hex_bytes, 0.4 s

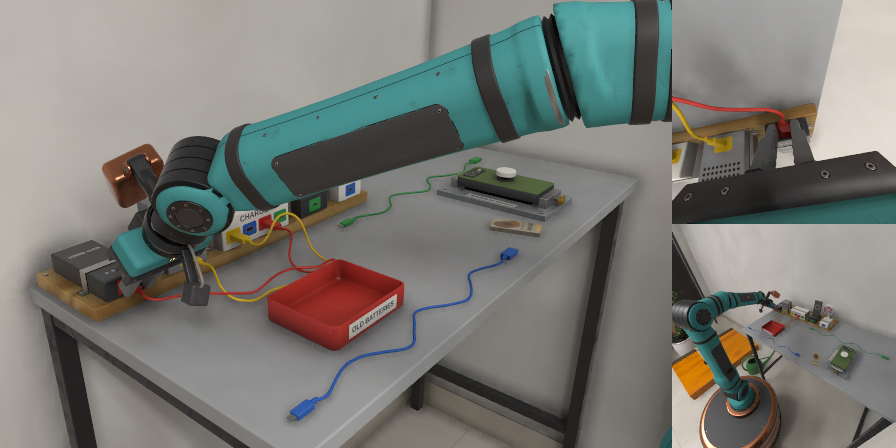R -259 384 717, -52 74 43, -64 0 -77, 19. Camera 431, 0 39 92, 100 0 0

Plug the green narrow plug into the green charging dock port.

75D6FF61C77281674ACD4
